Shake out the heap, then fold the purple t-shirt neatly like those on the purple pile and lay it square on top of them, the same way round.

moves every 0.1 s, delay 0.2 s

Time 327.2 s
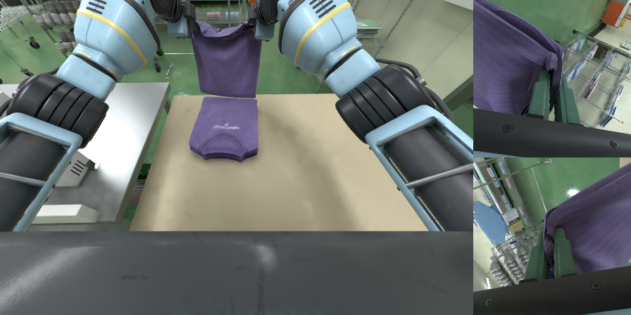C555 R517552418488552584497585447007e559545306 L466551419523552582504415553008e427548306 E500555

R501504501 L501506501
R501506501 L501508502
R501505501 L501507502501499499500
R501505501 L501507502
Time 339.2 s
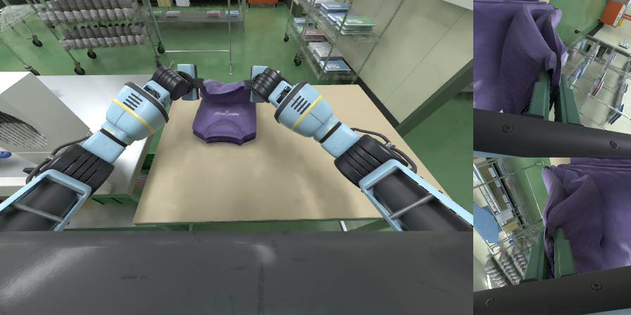C555 R516595404488549587497587451007e572577299 L464596407523548585503413549008e413580295 E500555

R500513488502500500500 L499513488502500500500
R499513488503500500500 L499512489502500500500
R499512489503500500500 L499512489503500500500
R499512489503500500500 L500511488503500500500
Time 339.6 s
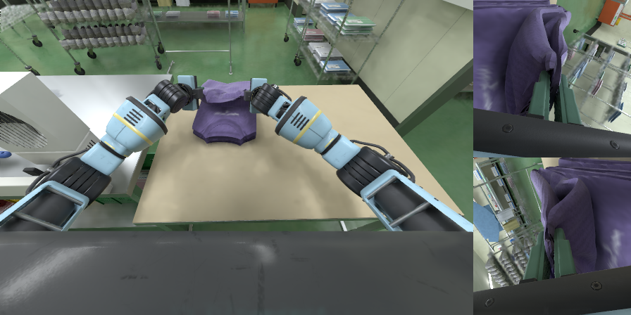C555 R516601399488546588497588453007e575583295 L464601402523546586503412547008e410586291 E500555

R500512488503500499500 L500512488503500500500
R499512488503500500500 L499511489503500499500
R499511489503500500500 L499512490503500499500
R499512490503500500500 L499511490504500500500
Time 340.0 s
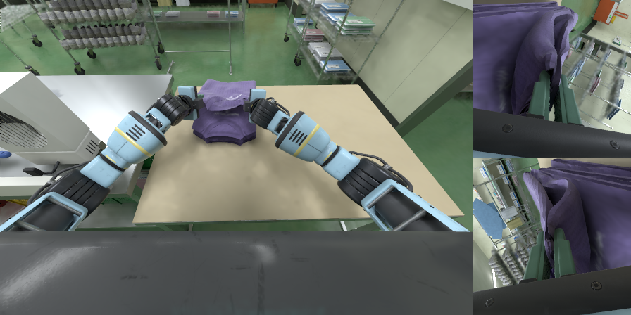C555 R515606394488543590497590457007e577589292 L464606397523543588503410543008e408592286 E500555

R500511490504500500500 L500511490504500500500
R500510490504500500500 L500510490503500500500
R500509490503500500500 L499509491503500500500
R499509492503500500500 L499508492504500500500
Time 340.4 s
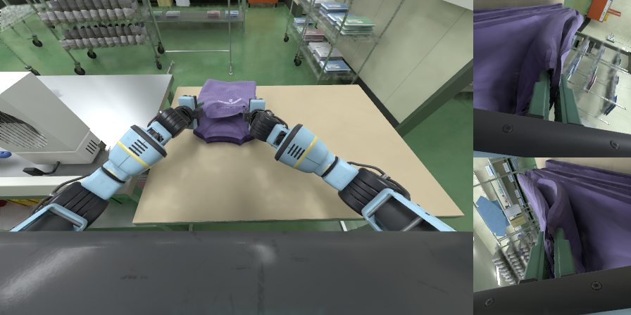C555 R515611389488538592497592461007e579594288 L463611392523538590502408539008e406597280 E500555

R499509492503500500500 L499509492503500500500
R499508493503500500500 L500508493503500500500
R500507493504500500500e502505495 L500507494504500499500
R500507494504500499500 L500507493504500499500
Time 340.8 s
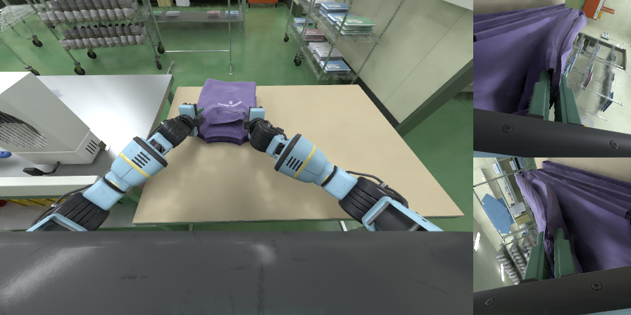C555 R515615385488534593498594465007e580598284 L463615388523534591503406535008e406601276 E500555

R500506494504500499500 L499506494504500500500
R500506495503500500500 L499505495504500500500
R500505495503500500500 L500506495504500500500
R500505495504500500500 L500505496504500500500
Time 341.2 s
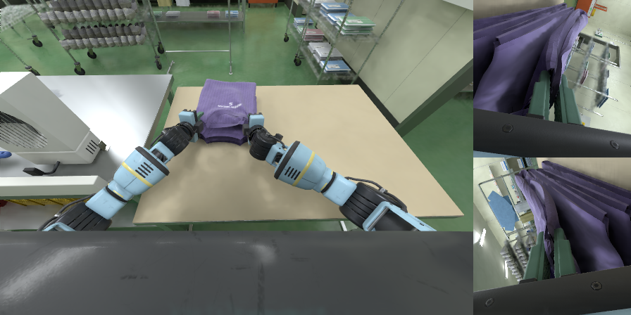C555 R515618383489529595498596471007e580601281 L463618386523529593502404529008e407606271 E500555

R500504496504500500500 L499504496503500500500
R500502498
L500501499
hold
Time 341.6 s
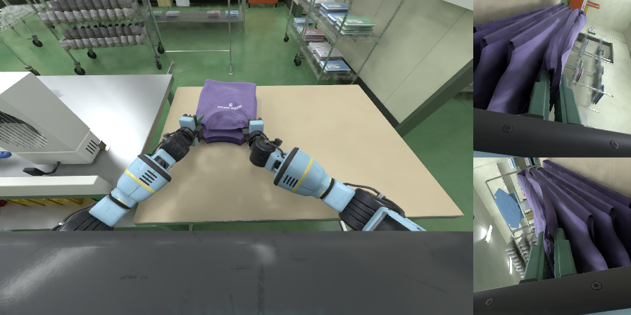C555 R515620381488524596498597475007e580603279 L463621384523524594502403525008e408609267 E500555

hold
hold
R499501498501500500500 L500500498501500500500
R499502497 L499501497502500499500
R499502496501500500500 L498502496
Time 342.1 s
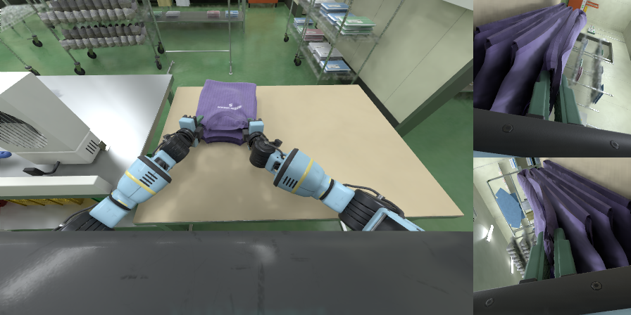C555 R515621381489524596498597476007e580603279 L463621384524524594502403524008e408609267 E500555

R499501496 L498502496501499500500
R499502496502500500500 L498502496
R499503497 L499502496502500500500
R499503497501500499500 L498502496
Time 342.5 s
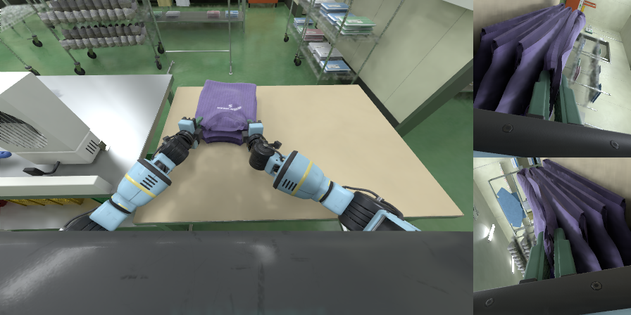C555 R514621379489523597498597477007e580605278 L462622382523522595501403523008e408611265 E500555

R498502496501500499500 L499502496
L499501498501500500500
hold
R500501499
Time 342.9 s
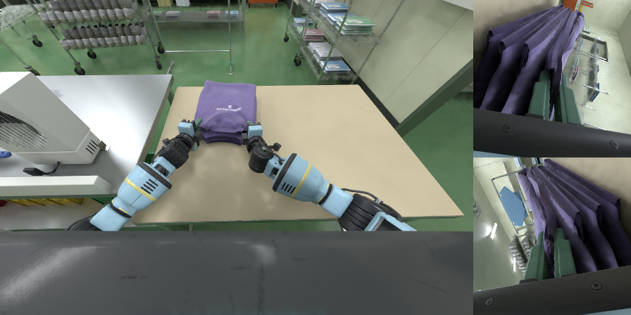C555 R514622378489520597499598479007e580606276 L462623381523521595501402521008e409612263 E500555

hold
R500501499500500500517 L500500499500500500517
L500499499
R500501500499500501500
